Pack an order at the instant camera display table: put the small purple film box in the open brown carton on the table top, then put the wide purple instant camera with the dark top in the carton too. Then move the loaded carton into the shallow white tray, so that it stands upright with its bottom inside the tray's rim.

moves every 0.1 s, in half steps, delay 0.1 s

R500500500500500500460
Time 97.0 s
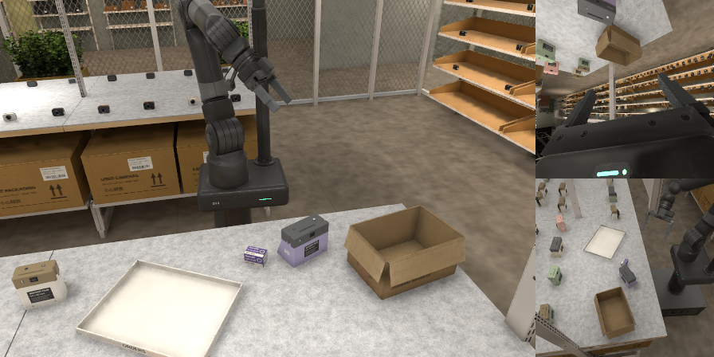C529 R509582489564571469531513594110e438537602

R496510496500500500460
R491524489502500502460
R483546479
R476566469504500504460
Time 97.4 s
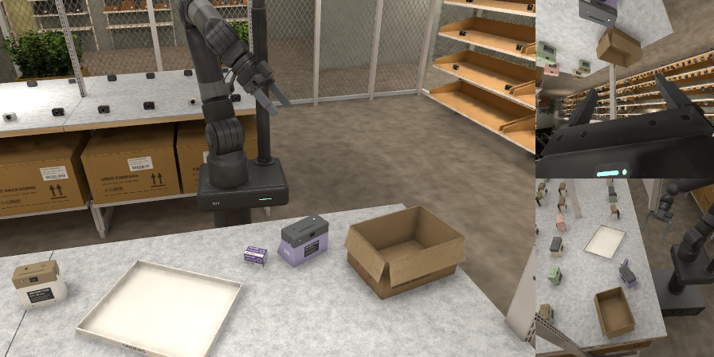C529 R507589486563571470531513594089e439537600

R472582462506500506460
R468590458506500506468
R466594458506500506500
R464594456506502506500
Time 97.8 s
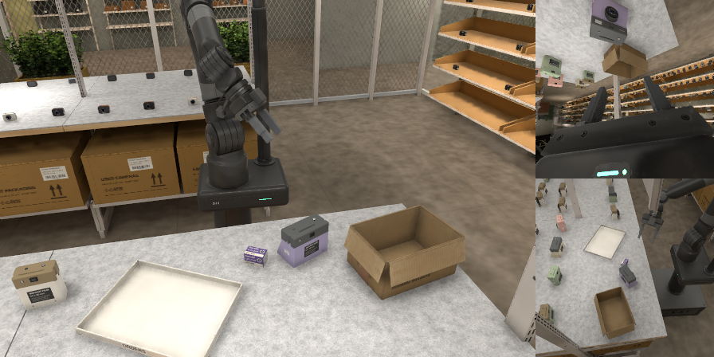C529 R501605479561575472530510595057e444533589

R466594458508502506500
R464594458506500506500
R466596458506500504500
R466596458506500504500
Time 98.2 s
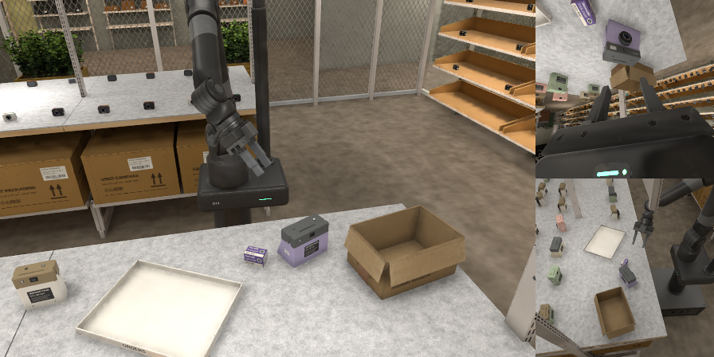C529 R494624470558578476530507595052e452530572

R466594456508502506500
R464594456508502506500
R466594458506502506500
R466594458506500506500
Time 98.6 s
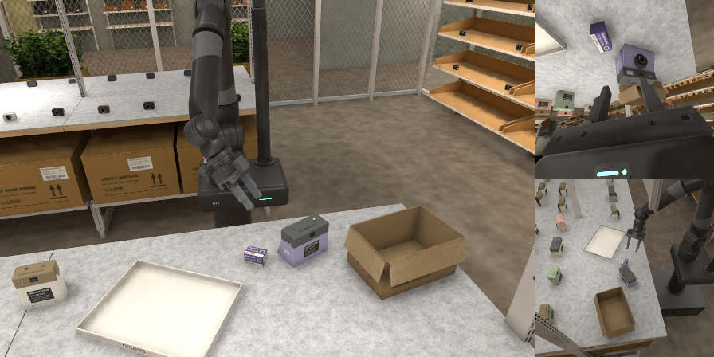C529 R487644461555581479531503595052e463532550

R472592462506500504500e548532391
R480588467506500504500
R489572477504502504500
R497552486
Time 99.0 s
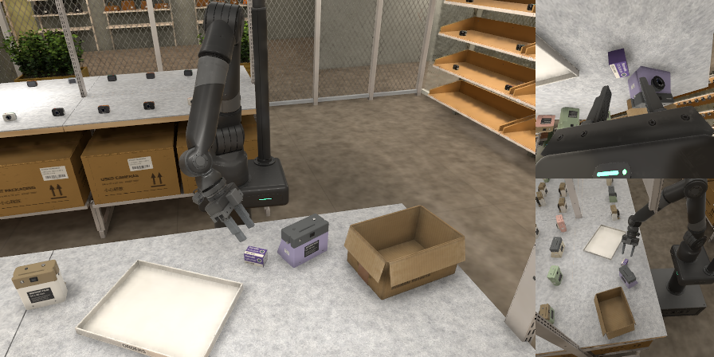C529 R483663454552584483531500595052e472538529

R502530494
R502512498502500500500
hold
R500498500500500500500
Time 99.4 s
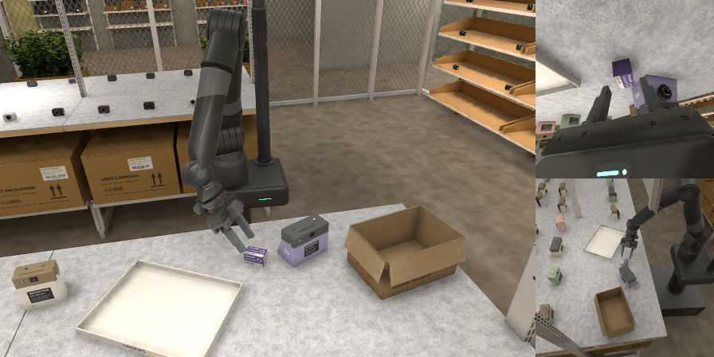C529 R483666454552584483531500595052e473540525

hold
hold
R506508498500502500500
R514518497500504500500
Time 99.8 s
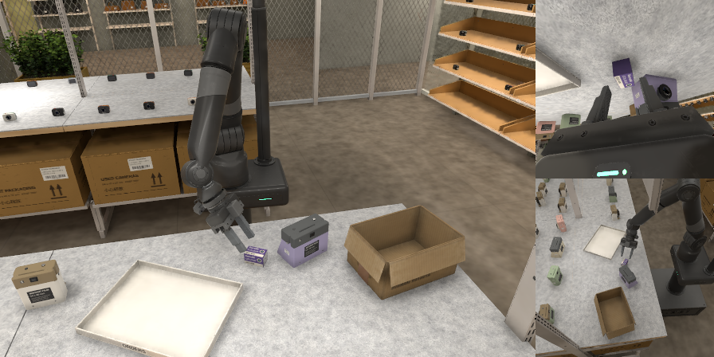C529 R483666454552584483532500595052e473540525

R522534493500504500500
R531544492500504500497
R529546490500504500496
R524536493
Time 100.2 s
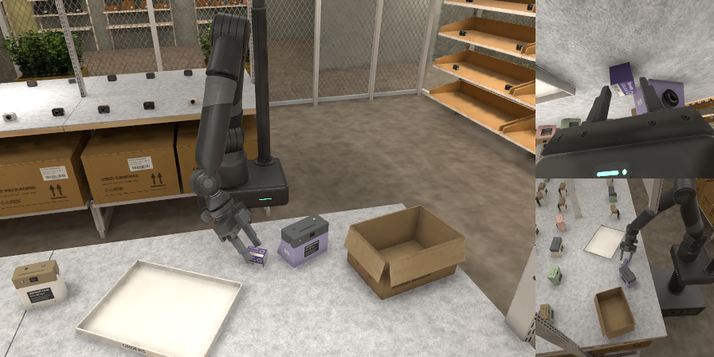C529 R489675452551584481535500594050e476544519

R512522495
R506508498500500500497
hold
R500498500500500500497
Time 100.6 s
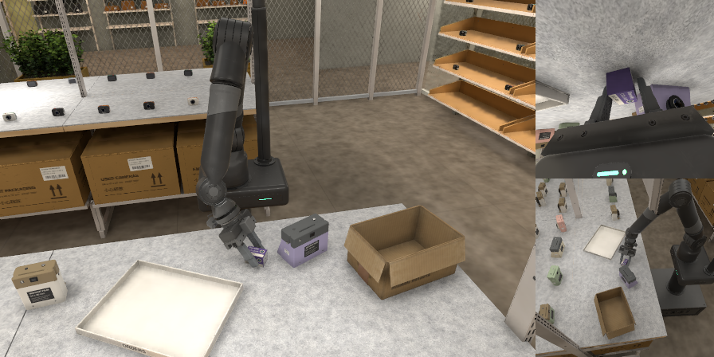C529 R491677451551584481535500594045e477545517

hold
R500500500500500500497
hold
R500500500500500500497
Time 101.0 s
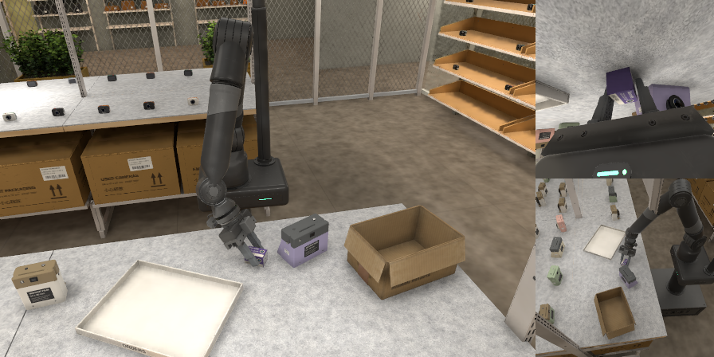C529 R491677451551584481535500594036e477545517

hold
R500500500500500500497
hold
hold
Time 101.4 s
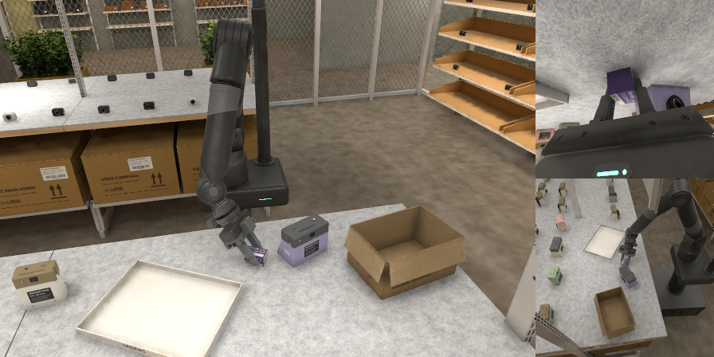C529 R491677451551584481535500594034e477545517

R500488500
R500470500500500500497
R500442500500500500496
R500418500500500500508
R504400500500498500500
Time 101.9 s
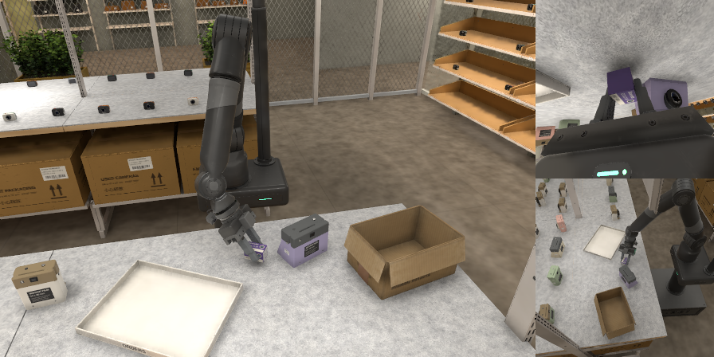C529 R491669451551584481535500594034e475541525

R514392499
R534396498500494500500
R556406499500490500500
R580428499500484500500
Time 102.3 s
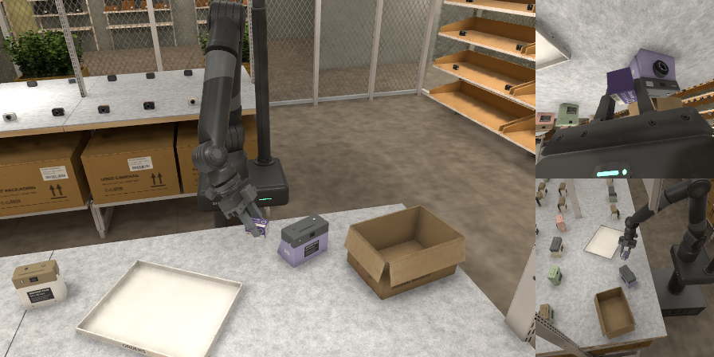C529 R497646451552584483531500595032e471535540

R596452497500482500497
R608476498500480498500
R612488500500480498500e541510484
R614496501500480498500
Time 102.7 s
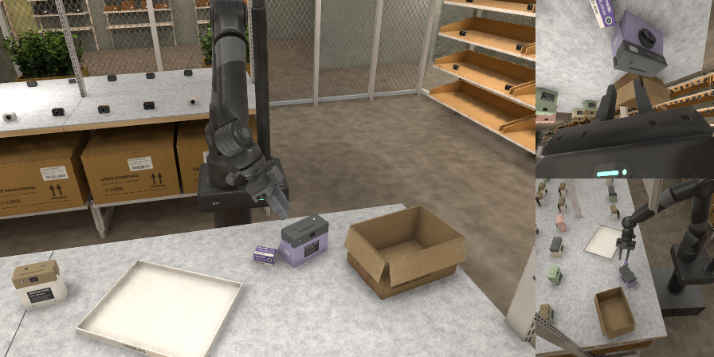C529 R518639451553584491518500598029e476535540

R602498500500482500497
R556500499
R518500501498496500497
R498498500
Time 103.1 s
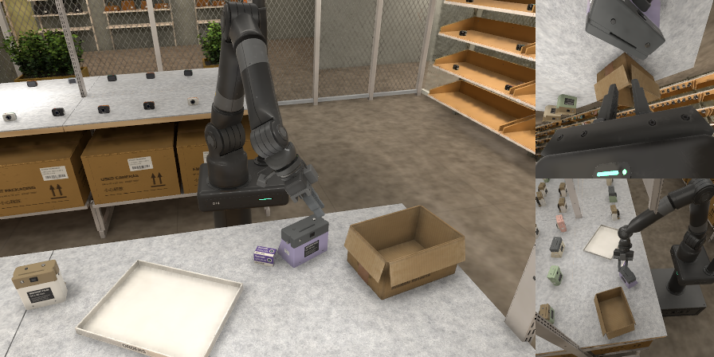C529 R531639451554584495510500600023e481537537

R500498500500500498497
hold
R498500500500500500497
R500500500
